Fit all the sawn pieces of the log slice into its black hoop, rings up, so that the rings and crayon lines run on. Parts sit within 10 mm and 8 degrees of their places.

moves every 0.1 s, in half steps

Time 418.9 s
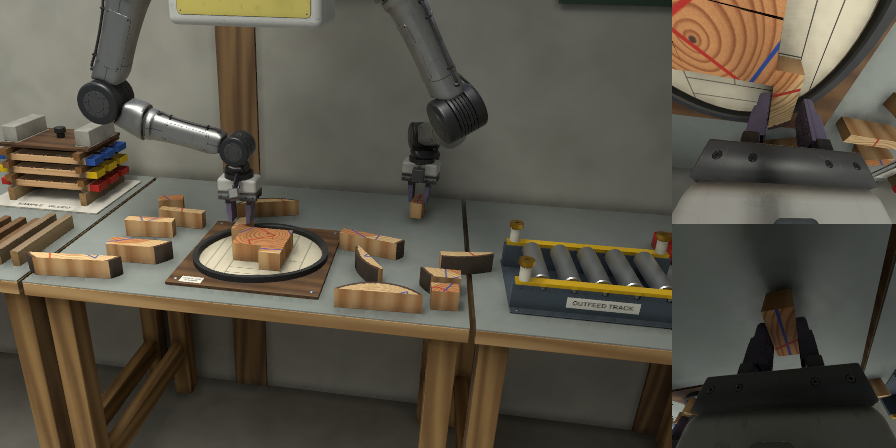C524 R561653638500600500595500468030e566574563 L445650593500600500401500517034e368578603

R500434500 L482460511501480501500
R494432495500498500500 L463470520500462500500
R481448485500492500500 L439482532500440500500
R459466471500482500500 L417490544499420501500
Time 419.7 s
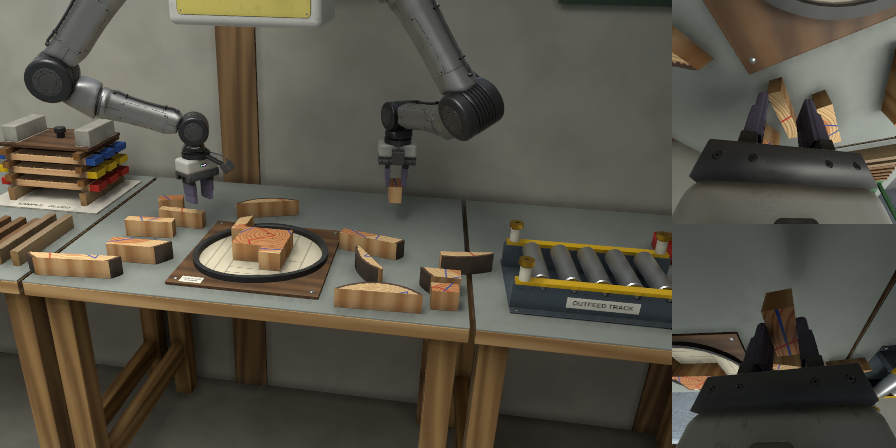C524 R540636622500600500600500501030e570569550 L414644610500600500441500419037e344564594

R401500425500456500500 L420522544500420500500
R400502426499454501500 L441524533500438500500
R400500426499454501500 L463520520500462500500
R401498428500456500500 L481512510501482501500
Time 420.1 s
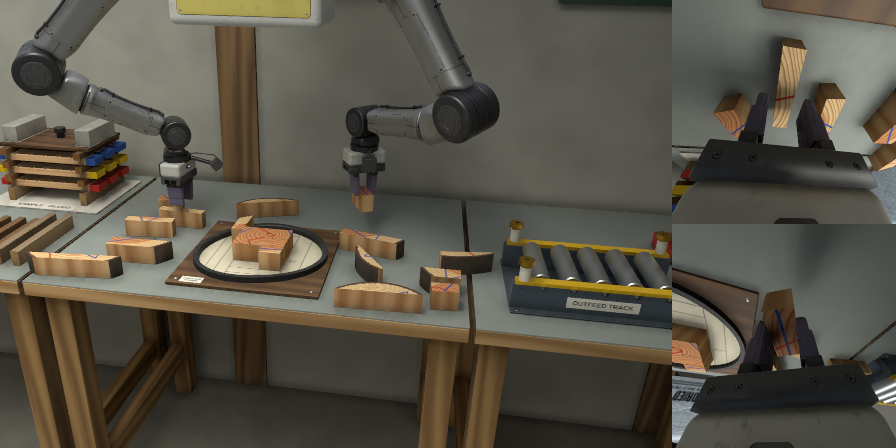C524 R521636608500600500595500531030e566569543 L403648616501600499476500403037e338559591

R401500425500456500500
R400500426500454500500
R401500428500454500500 L501500501500500500500
R401500428499456501500
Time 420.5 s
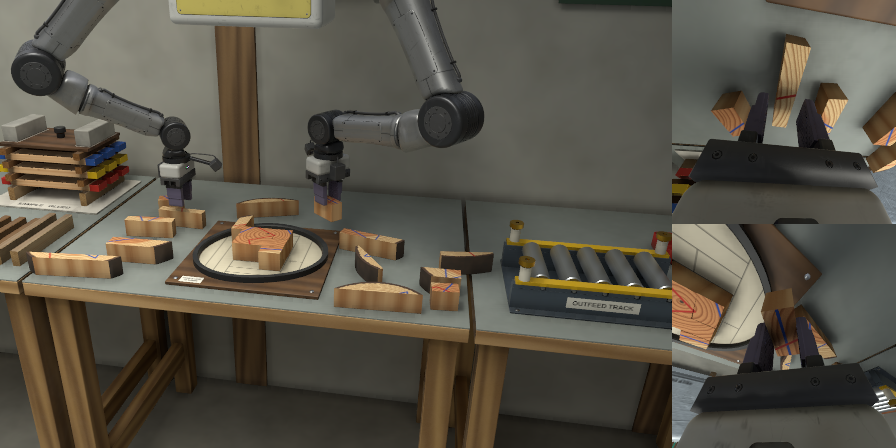C524 R496636590500600500576499565030e558571539 L402648617500600500479500402037e338559590

R402502426499456501500
R401502425500454500500
R400502426500456500500
R400502426499456501500
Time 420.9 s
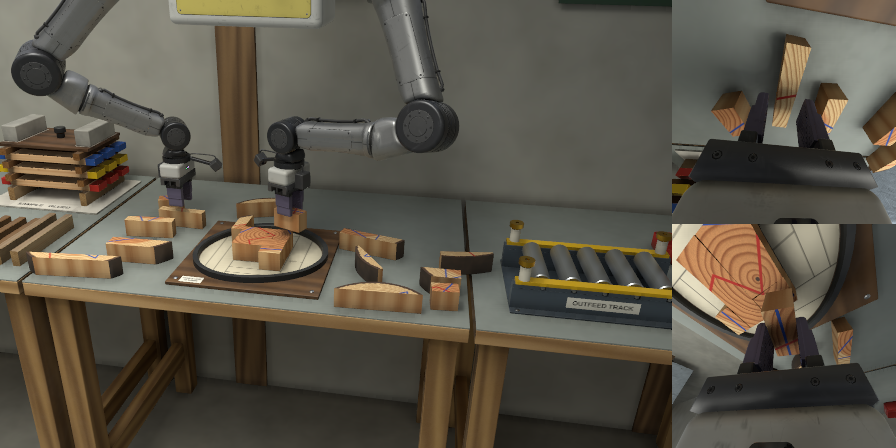C524 R474637573500600500550500586030e547574536 L402648617500600500478500402037e338559590

R401504428499454501500
R407506433500458500500
R419506441500464500500
R441504455499472501500
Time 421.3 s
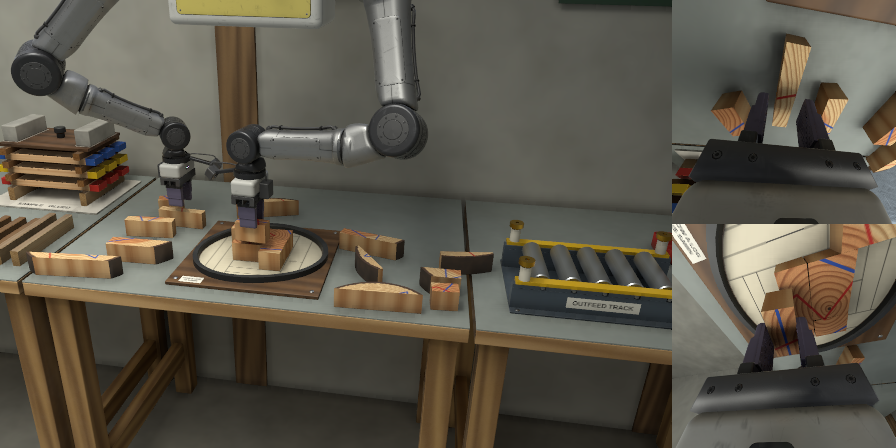C524 R457638560500600500525500597030e533577536 L402648617500600500478500402037e338559590

R465502474499484501500
R484500488500492500500
hold
R499500499
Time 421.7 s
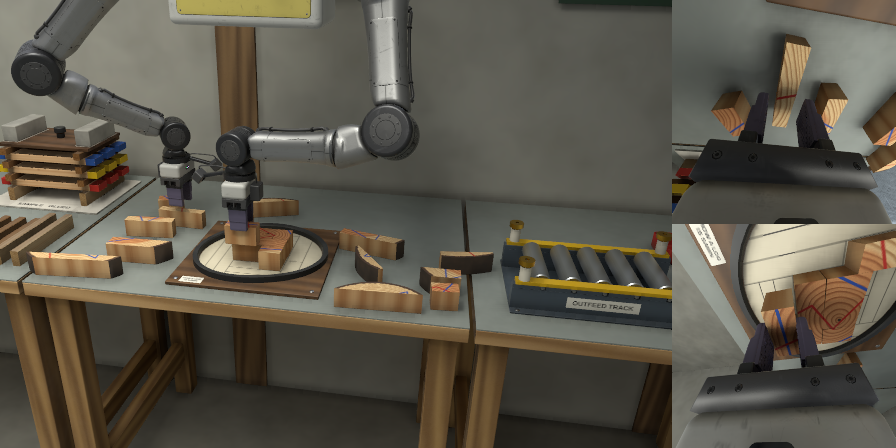C524 R452638557500600500516500599030e529578536 L402648617500600500478500402037e338559590

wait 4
L501500499
hold
hold
hold
R501518499 L501508499
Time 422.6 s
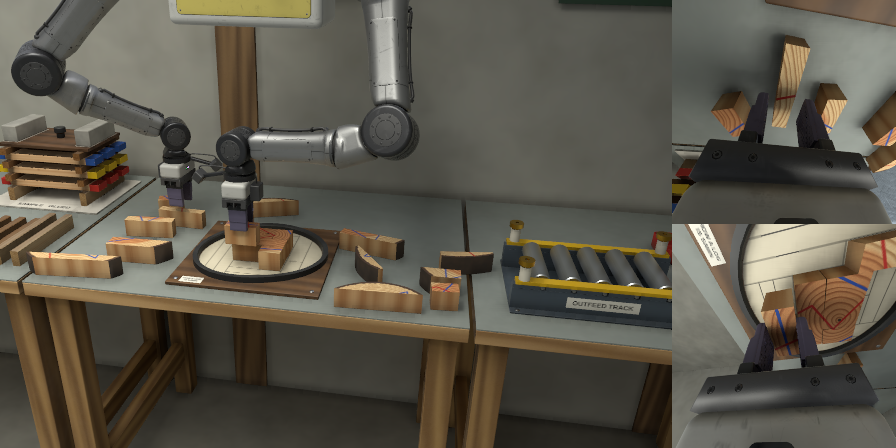C524 R452639557500600500516500599030e529578536 L402648616500600500478500402037e338559590

R503536500 L501518499
R504542501 L501520499
R501540501 L501518499
R501534501 L501514499
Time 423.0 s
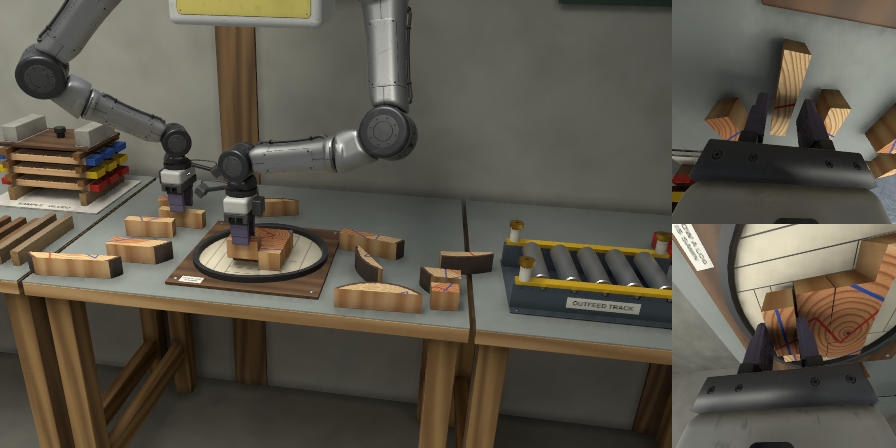C524 R452648557500600500516500599030e528579537 L403653616500600500478500402037e340561590

R503526503 L500512500
R504516504 L500510500
R503510503 L500508500
hold
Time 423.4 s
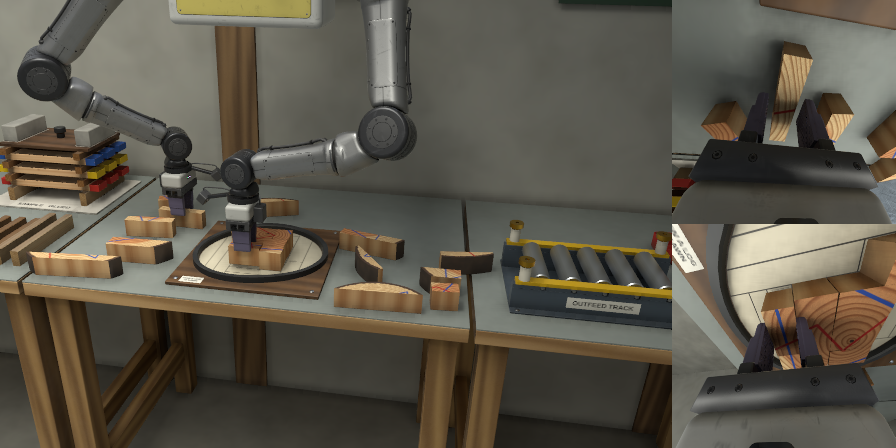C524 R453651557500600500516500599030e528579539 L403655616500600500478500402037e341562590

R500502500
hold
hold
R500500500500500500510 L500500500500500500477
R500500500500500500507
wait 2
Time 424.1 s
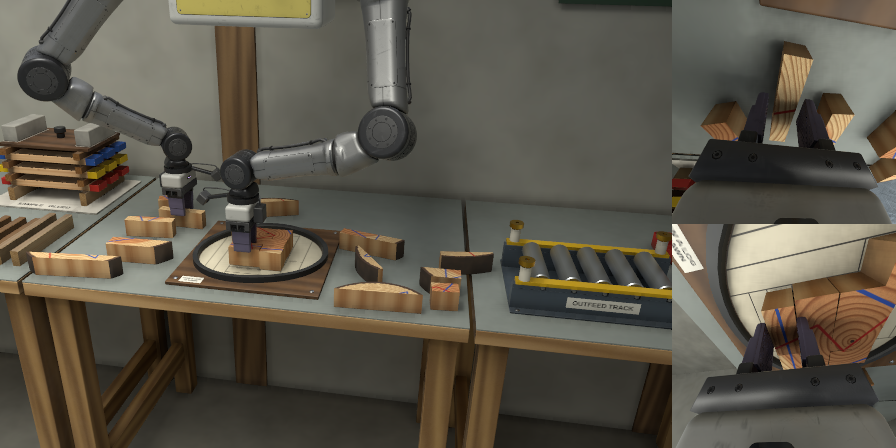C524 R453651557500600500517500599036e528579539 L403655616500600500478500402033e341562590

hold
hold
hold
hold
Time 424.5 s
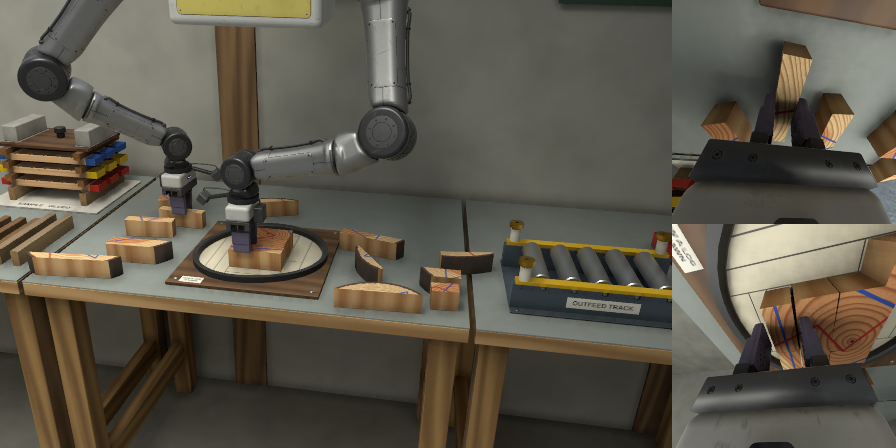C524 R453651557500600500517500599037e528579539 L403655616500600500478500402023e341562590

R500492500 L500492500
R500478500e509500502 L500478500
R506468503500500500505 L497458500
R520468507500502500500 L500434500
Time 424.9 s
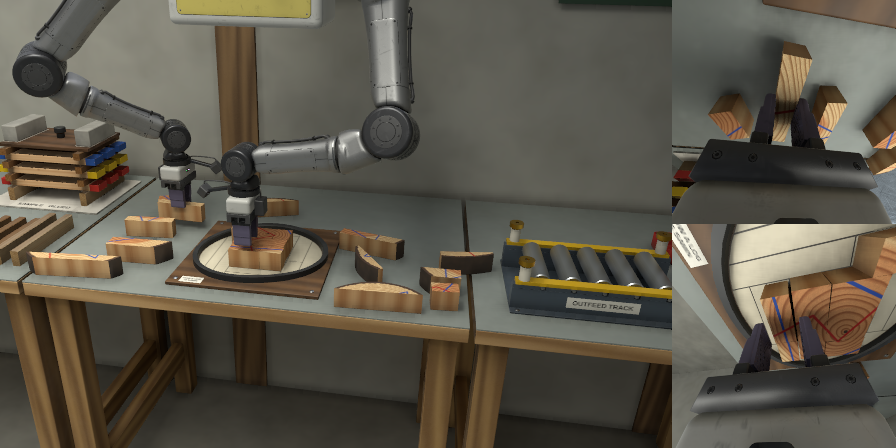C524 R454646558500600500517500599037e530579539 L403648616500600500478500402023e339559590

R543474512500504500500 L507432493
R569484522500508500500 L517448481
R592492529500510500500 L533466460500498500500
R602496533500510500500 L553478438
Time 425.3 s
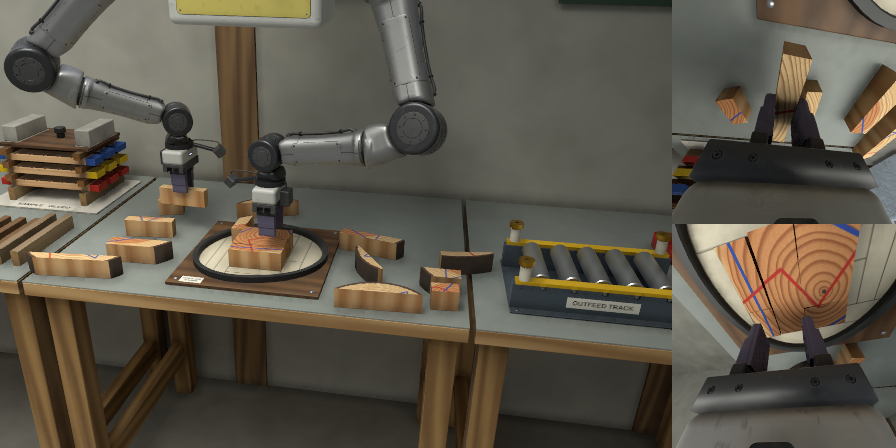C524 R470643563500600500523500597042e543576538 L408637610500600500479500402023e336557588

R608498532500510500500 L569488417500498500500
R610500534500510500500 L578494404
R611502535500510500500 L584498398500498500500
R611502535500512500500 L584500398
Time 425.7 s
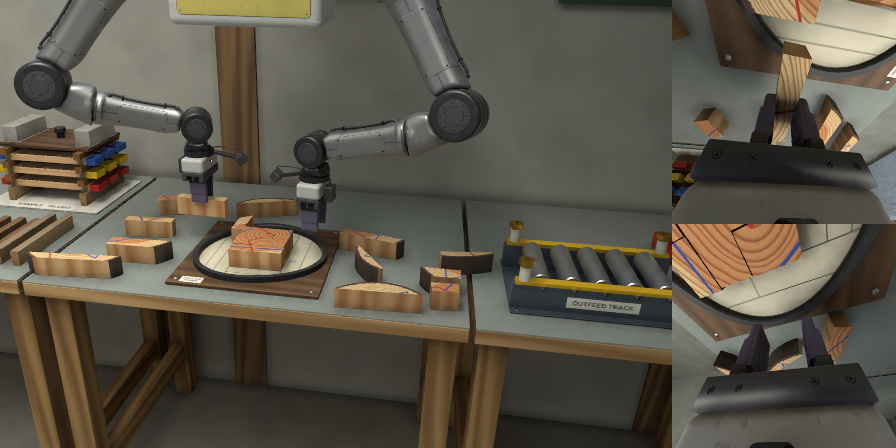C524 R494643570500600500530501595042e563569540 L425636589500600500481500402023e347564575

R610506534500512500500 L584500398497498500500
R608512535500510500500 L582500396497498500500
R601518534500510500500 L581502398500498500500
R588522528501508499500 L582504399500498500500
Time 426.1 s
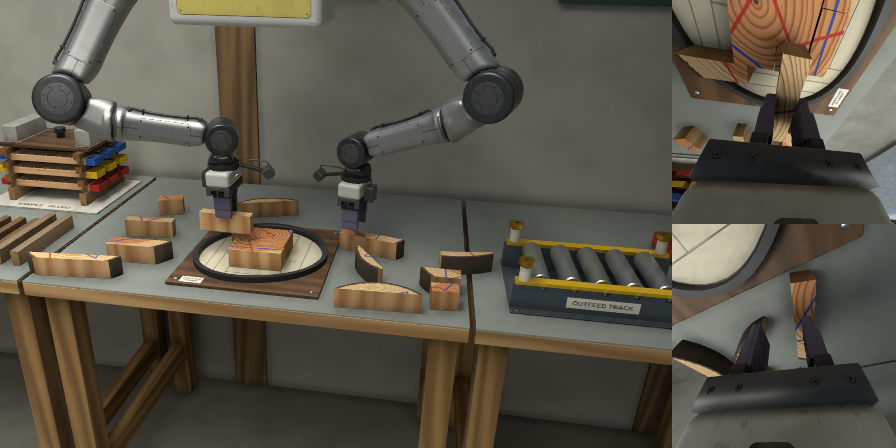C524 R515645577500600500537501593042e579560545 L441636569500600500482500402023e362570560

R566520519501506499500 L577506405500498500500
R542514513500504500500 L566506417500498500500
R520508507 L549506439499498499500
L531504463
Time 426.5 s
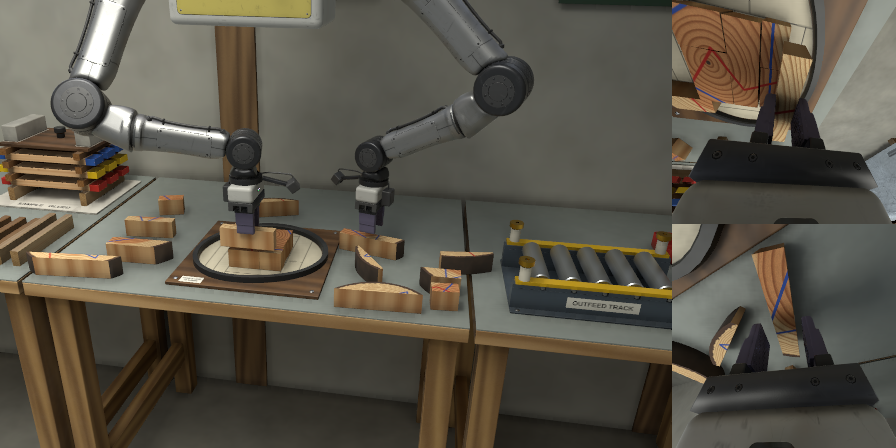C524 R525648580500600500540500592042e584556547 L455638551500600500483500401023e376571549

L515502481
L504500493500500500500
hold
hold
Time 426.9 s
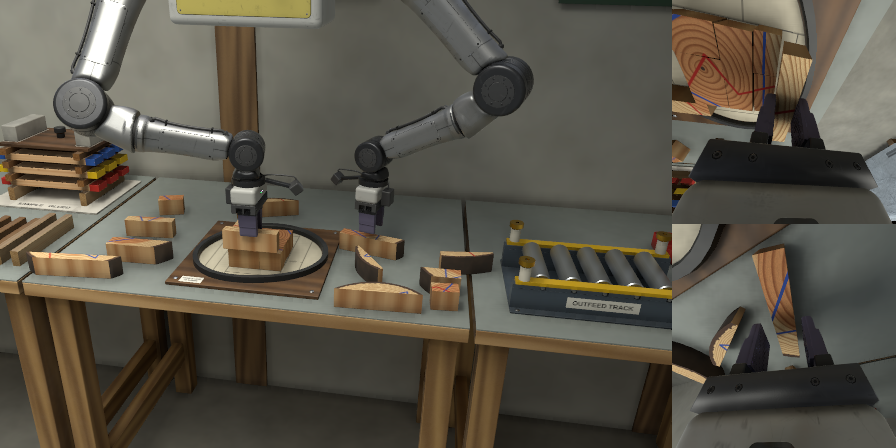C524 R525648580500600500540500592042e584556547 L457638549500600499483500401023e378571547

R500508500 L499516499
R500518500 L500534497
R499520501 L500542500
R499518501e495508509 L500542503
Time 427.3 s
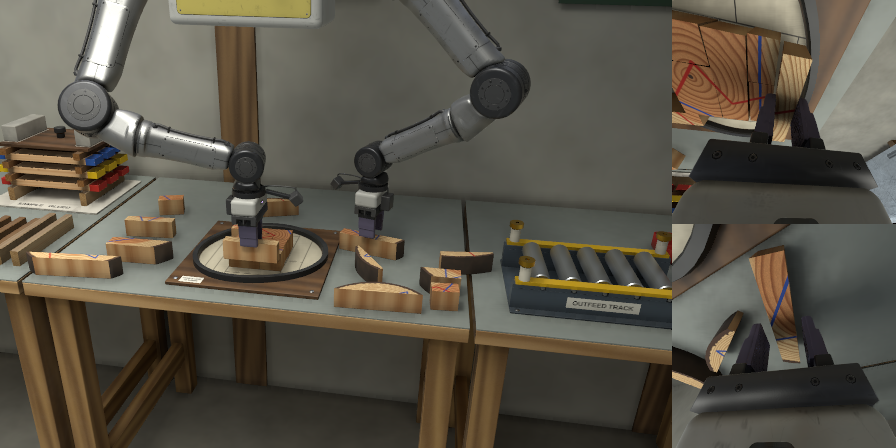C524 R525652580500600500540500592042e583557547 L457645548500600499483499401023e380572549

R500516500 L499536504
R501512501 L500526506
R500510500 L500516503
R500508500 L501510501
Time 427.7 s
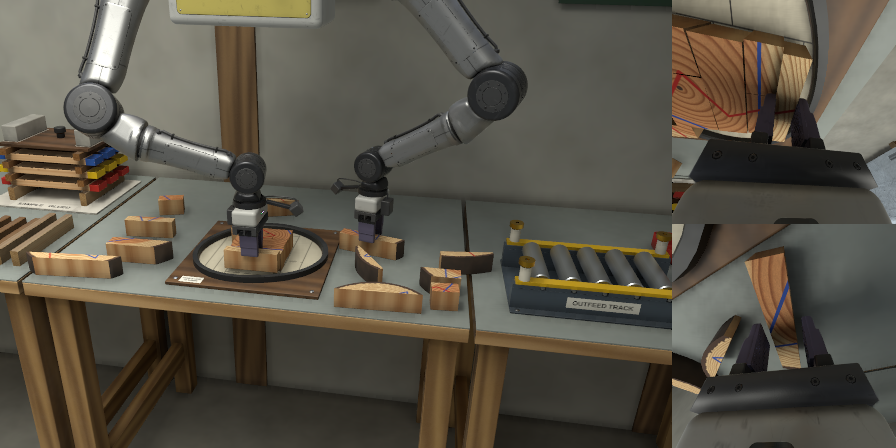C524 R525655580500600500540500592042e582559548 L457651549500600499483499401023e381574550

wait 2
L500500500
hold
R500500500500500500477 L500500500500500500510
L500500500500500500507
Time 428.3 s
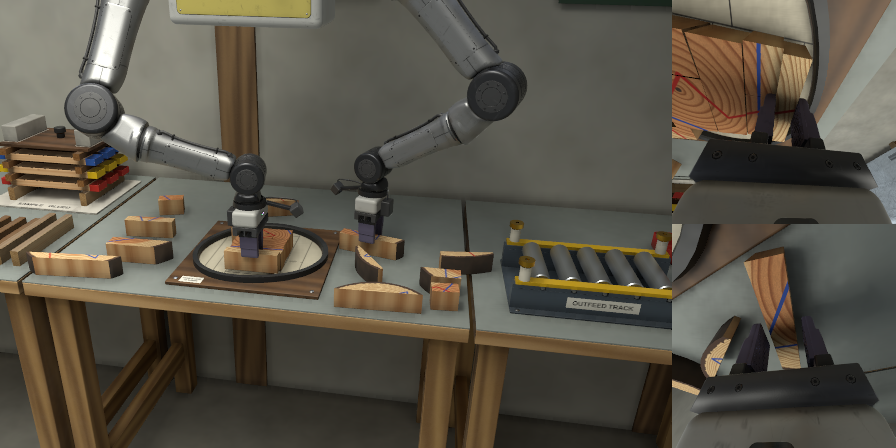C524 R525655580500600500540500592042e582559548 L457651549500600499483500401023e382574550

hold
hold
hold
hold
R500498500 L500498500
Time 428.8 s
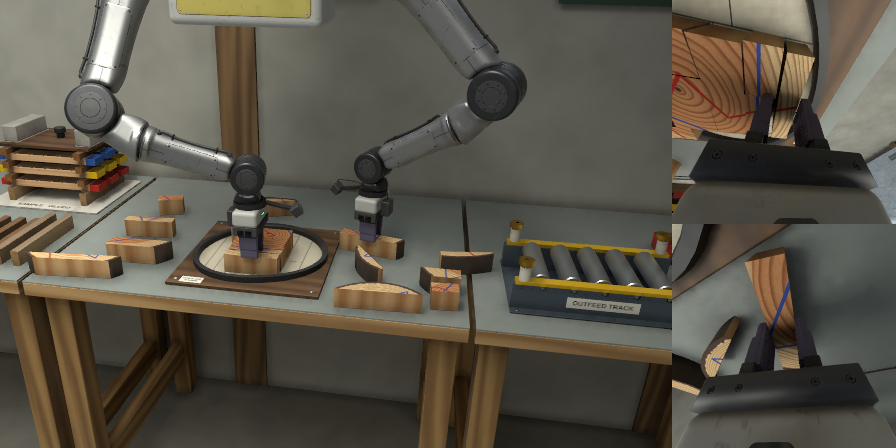C524 R525655580500600500540500592027e582559548 L457651549500600500483500401030e382574550

R500484500 L500486500
R500468500 L497474500500500500509
R500446500 L483468498
R497430500500502500500 L463470499
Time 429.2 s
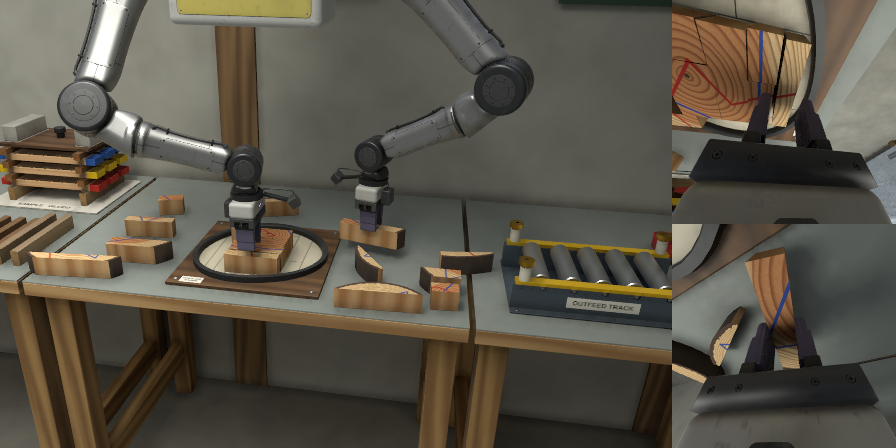C524 R525646580500600500540500592027e585556548 L455645549500600499484499401037e379572549

R484438497500508500500 L433480499501498501500
R464456492500516500500 L406488500501496501500e414470512
R430472485500528500500 L384494495500496500500
R403484480500542500500 L372498496
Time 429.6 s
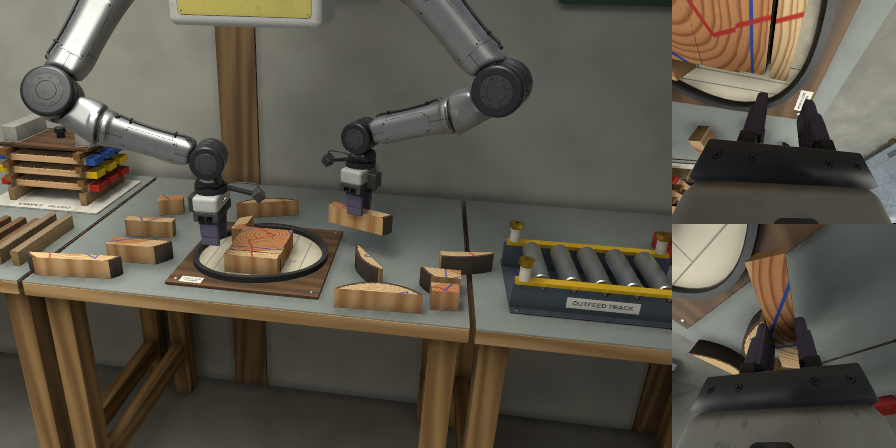C524 R515637578500600500555500584027e582556543 L434643549500600500486500401039e361566551

R384492477500550500500 L368498495500496500500
R375496474500556500500 L369500496
R371498473500558500500 L369500496500496500500
R370500472500558500500 L371500497500496500500
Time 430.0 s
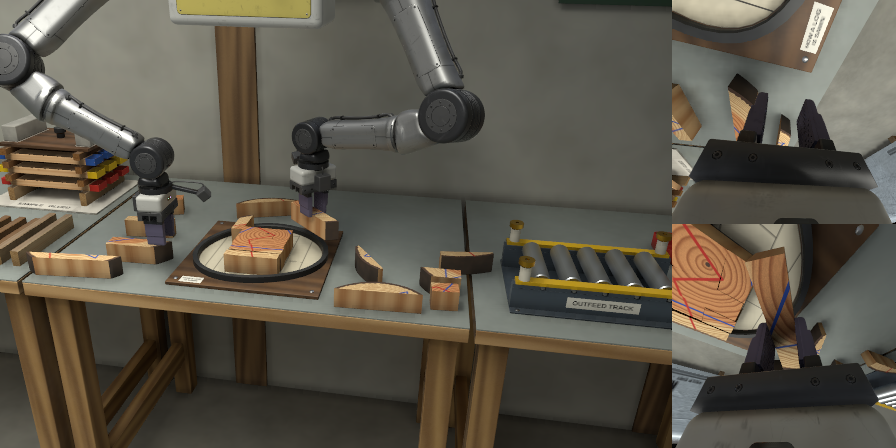C524 R487636572500600500585500553027e557568531 L405643548500600500489500401039e340552557

R371500473500556500500e364520454 L371502497500496500500
R373500475500556500500e366510461 L371506497500496500500
R371502476501558501500 L371512497
R373504475501556501500 L374516494500498500500
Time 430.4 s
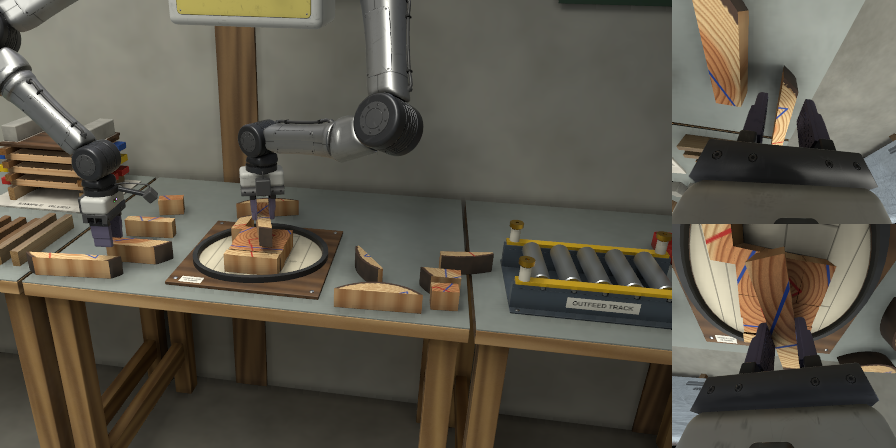C524 R462637567500600500598500518027e527570521 L380644547500600500491500400039e327538565

R388504475500550500500 L386520495500496500500e473466527
R410506481499542501500 L406520497
R440506489499528501500 L439516502
R464502492500514500500 L466508499
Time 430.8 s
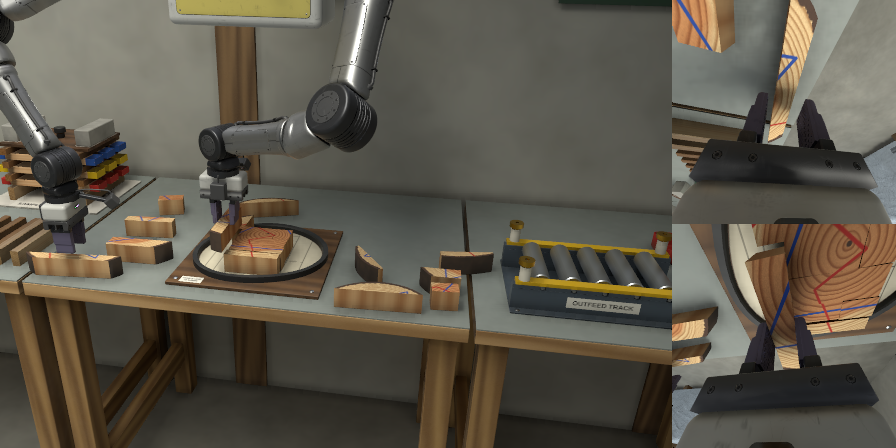C524 R441638563500600500599500485027e505566518 L359648547501600500493500400039e323532569

R486500495500506500500 L486504498
hold
hold
hold
hold
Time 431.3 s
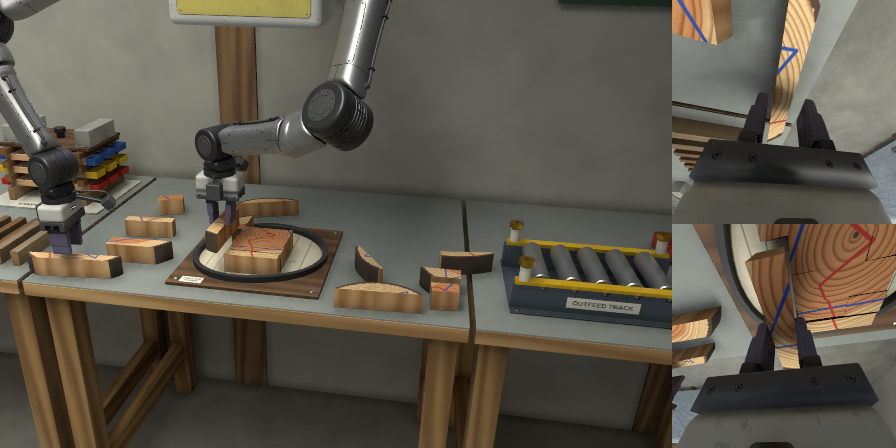C524 R440638562500600500599500484027e503566518 L357648547500600500493500400039e322532569

R500516500 L503508500500498500500
R500534500 L504514501
R503538503 L504516501
R504532504e507514517 L501516501
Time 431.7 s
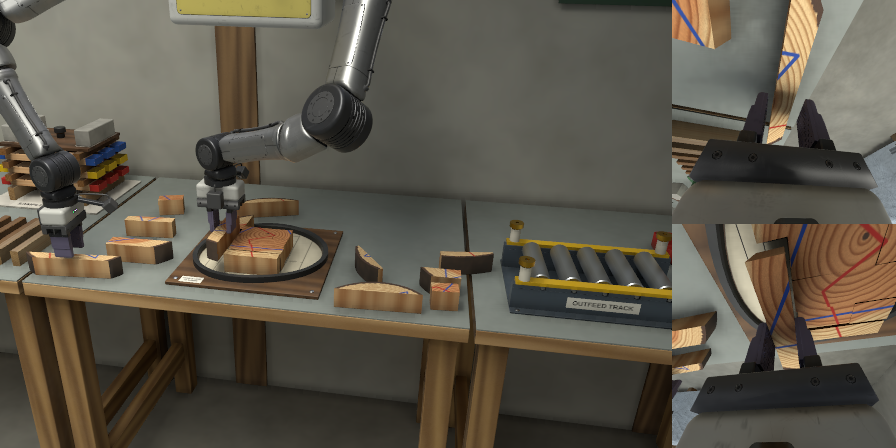C524 R440644563500600500599500484027e503567520 L358651547500600500494500400039e324534569

R504526504 L503514500
R504520504 L503512503
R501516501 L501510501
R501516499 L500508500
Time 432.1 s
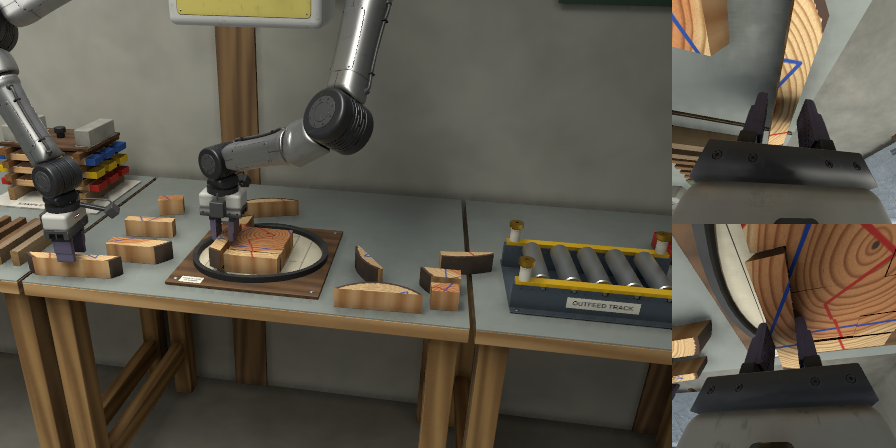C524 R441649563500600500599500484027e504570523 L358654547500600500494500400039e325536568

R500514500 L500506497
R500510500 L500506500
hold
R500500500
